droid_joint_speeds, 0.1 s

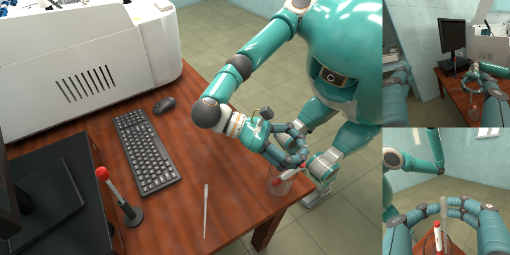R joints 110 14 -34 47 123 -90 15, 499 197 207, -62 75 -24, 77 64 2, 8, tips 0 -18 130, 12 8 131, -12 8 131. L joints 34 67 73 138 -88 75 -80, 418 342 404, 91 -41 -7, -42 -89 -16, 126, tips 0 75 145, 12 -74 147, -12 -74 147. Torso joints 258. Camera 811 350 611, -25 -64 -73, -88 46 -10

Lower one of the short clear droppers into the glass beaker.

[-0.17, -0.05, -0.01, -0.13, -0.07, -0.04, -0.24, 1.00, 0.000, 0.000, 0.000, 0.000, 0.000, 0.000, 0.000, 0.000, 0.000, 0.00, 0.00, 0.00, 0.00, 0.00, 0.00, 0.00, 0.00, 0.000, 0.000, 0.000, 0.000, 0.000, 0.000, 0.000, 0.000, 0.000, 0.000]
